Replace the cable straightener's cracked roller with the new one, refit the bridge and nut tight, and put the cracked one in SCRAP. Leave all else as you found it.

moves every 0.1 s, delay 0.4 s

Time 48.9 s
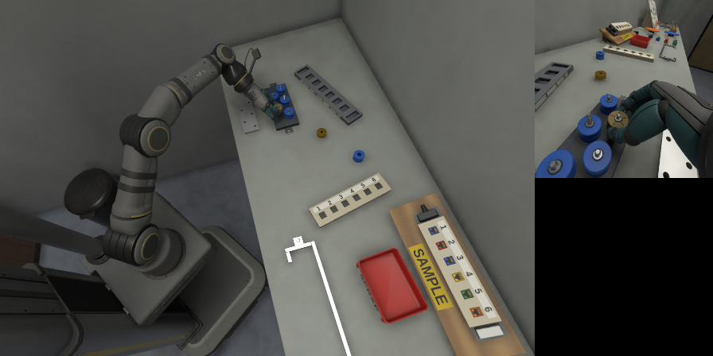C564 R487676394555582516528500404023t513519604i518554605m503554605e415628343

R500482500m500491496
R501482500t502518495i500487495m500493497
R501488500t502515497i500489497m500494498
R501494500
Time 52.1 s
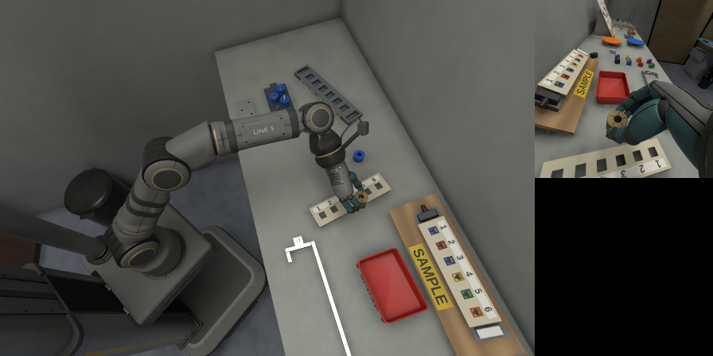C564 R536658308556582490482500402024t513518605i518554606m504554605e436618318

R515512447500506500500
R515518455500504499500
R512519467
R509516478
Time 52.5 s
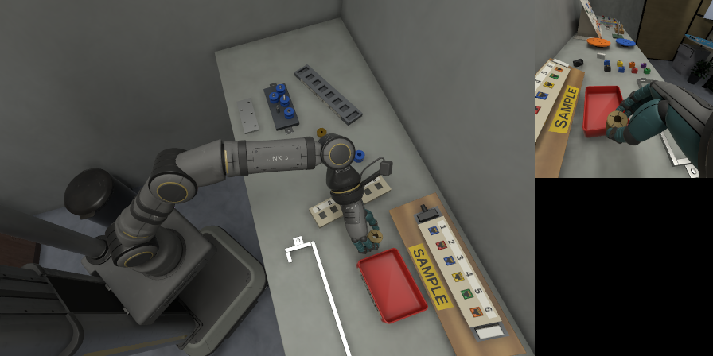C564 R540658285554582484471500404024t513518605i518554606m504554605e441619311

R505509489
hold
hold
hold
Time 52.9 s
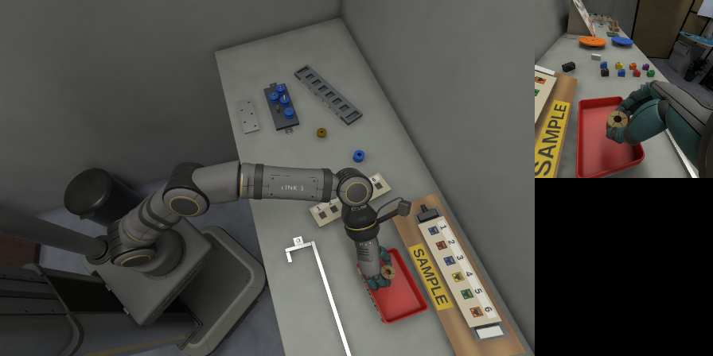C564 R544665269554582481467500406024t513518605i518554606m504554605e447624306

hold
hold
R500500501
hold
R500500501
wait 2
R503509499
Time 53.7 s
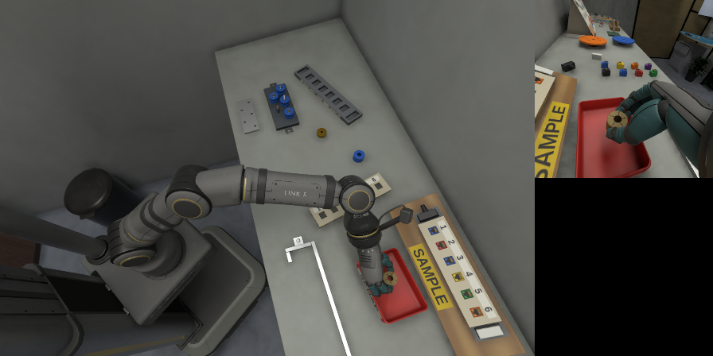C564 R545666267554582481467500406024t513518605i518554606m504554605e448625305

R506518498
R507524497
R507522497
R504517498
R502512499t501516496m500496499
R501510499
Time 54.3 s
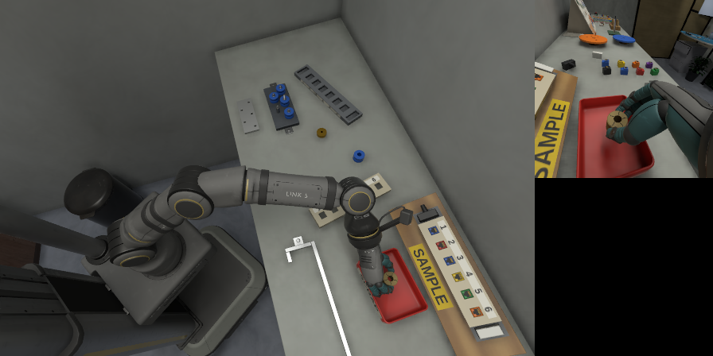C564 R546669267554582481467500406024t513518605i518554606m504554605e449626305

R500508500
R500506500
hold
hold
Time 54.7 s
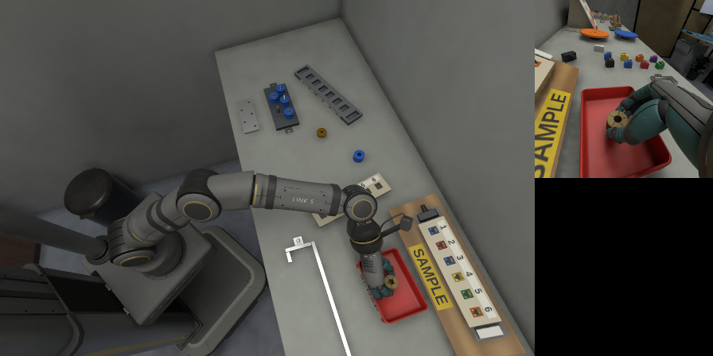C564 R548676266554582481467500406024t513518605i518554606m504554605e451630305

R500500500499500501500t501513497i500492497
Rt500504499i500497499m500499499
Rt500499500i500501500m500501500
Rt500499500i500501500m500502500
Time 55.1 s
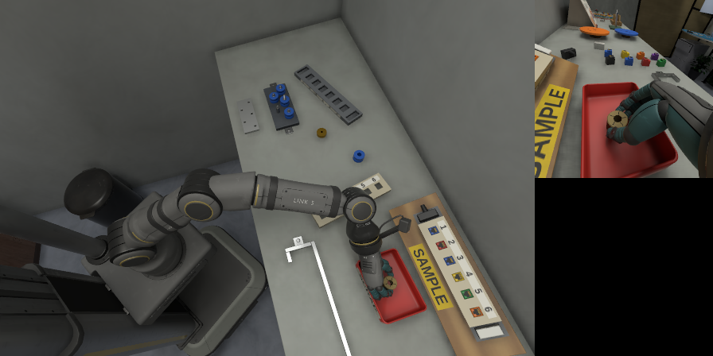C564 R548679266554582481467500406024t513518605i518554606m504554606e452630305

Rt500499500i500502500m500502500
Rt500498500i500502500m500503500
Rt500495500i499507500m500508500
Rt500493500i499510500m500511500
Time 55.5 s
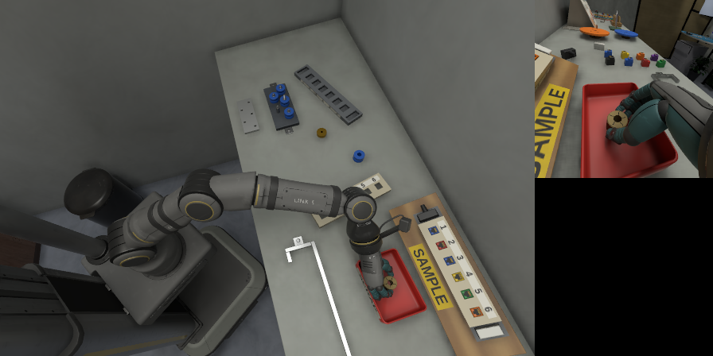C564 R548679266554582481467499406026t513517605i518556606m504555605e452631305

Rt500496500m500508500
Rt500499500
Rt500501500
hold
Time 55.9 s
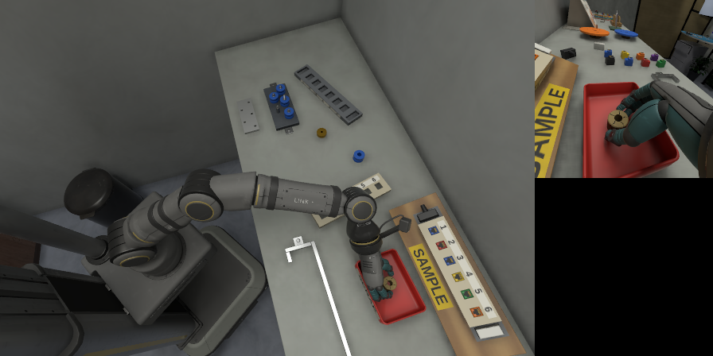C564 R548679266553582481467499406035t513514605i518561606m504561605e452631305

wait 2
R500498500
R500491500
R500481500
R500468500
R500458502
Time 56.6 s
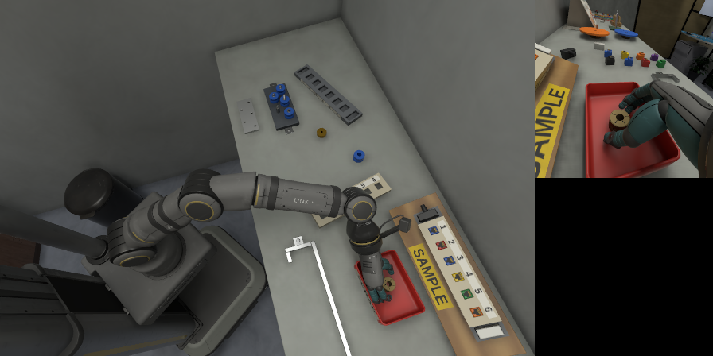C564 R548679266554582481467499406043t513512605i517567606m504567605e452631305

R499455511500498500500
R497460524500496500500
R494473540500493500500e487485508
R492488551500491500500e483484514
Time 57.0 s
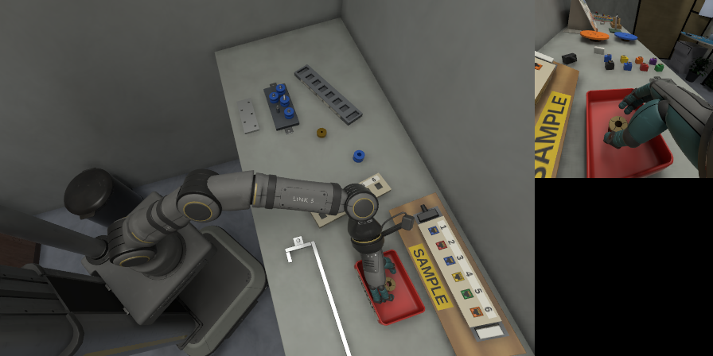C564 R548673266553582481467499406043t513512605i517567606m504567605e451629305

R491497558500489500500
R491500560500489500500
R490500560500489500500
R490500559500489500500
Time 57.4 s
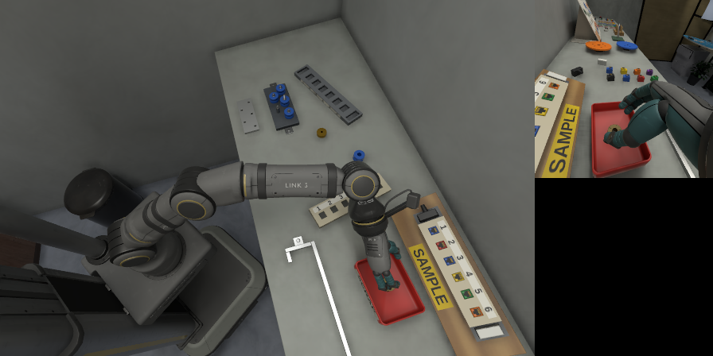C564 R547658273554582483471499404043t513512605i517567606m504567605e449626305

R491500559501489500500
R491500559501489500500
R491500559500489500500
R491500559500489500500
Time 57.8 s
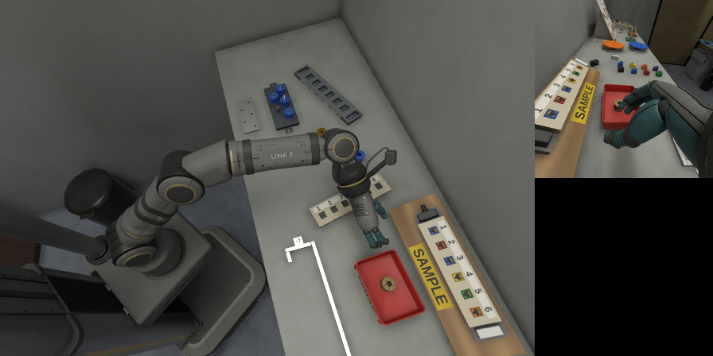C564 R544658295556582491485499401043t513512605i517567606m504567605e443621312

R491500559500489500500
R491500559500488500500
R491501558500488500500
R492504556500489500500
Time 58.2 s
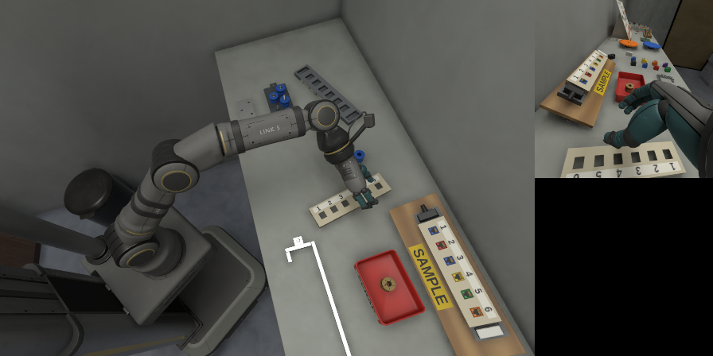C564 R541658318557582499499500400043t513512605i517567606m504567605e439621318

R494516543501492501500
R496528526501495501500
R498531511
R500525503
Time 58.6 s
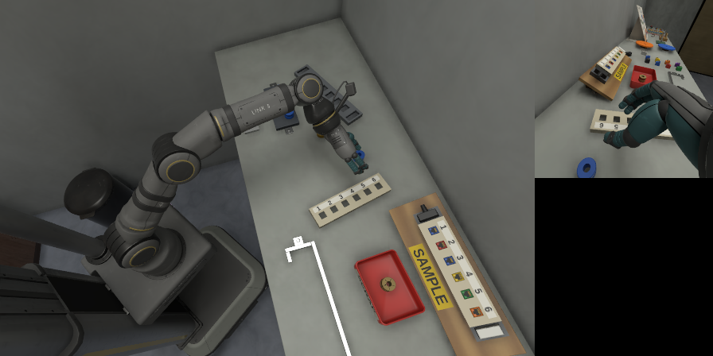C564 R538658340557582507513499401043t513512605i517567606m504567605e437624325

R500514500
R500506499
R500501500
hold
